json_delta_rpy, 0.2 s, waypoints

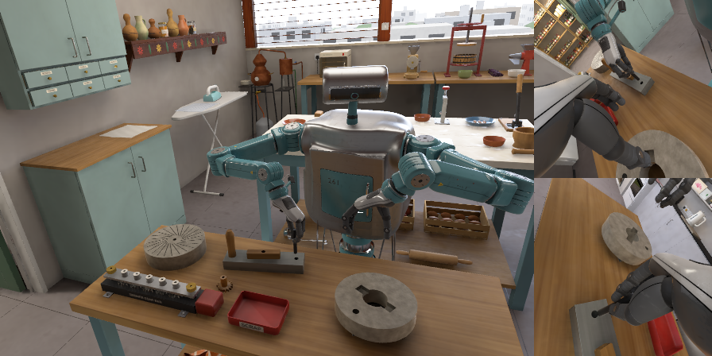R 421 -61 119, 0 0 -100, 42 91 0, 4, tips 15 37 124, 22 54 126, 4 56 126. L 447 181 224, 0 0 -100, -9 100 0, 82, tips 15 2 125, 21 -96 125, 4 -96 125. Base. Camera 1263 425 756, -75 -52 -40, -54 84 -7

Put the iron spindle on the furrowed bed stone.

{"right": {"position": {"x": 0.1, "y": 0.0, "z": 4.0}, "rotation": {"roll": 0.0, "pitch": 0.0, "yaw": -0.2}, "grip": 0.00, "thumb": {"thumb_x": 0.8, "thumb_y": 4.8, "thumb_z": -1.5}, "index": {"index_x": -0.4, "index_y": -3.6, "index_z": -1.2}, "middle": {"middle_x": 0.2, "middle_y": -2.2, "middle_z": -1.0}}, "left": {"position": {"x": 0.1, "y": 0.2, "z": -0.1}, "thumb": {"thumb_x": 0.2, "thumb_y": 0.3, "thumb_z": 0.0}, "index": {"index_x": -0.1, "index_y": -0.1, "index_z": 0.0}, "middle": {"middle_x": 0.0, "middle_y": -0.2, "middle_z": 0.0}}, "base": {"forward": -0.1, "left": 0.0, "turn_left": 0.0}}
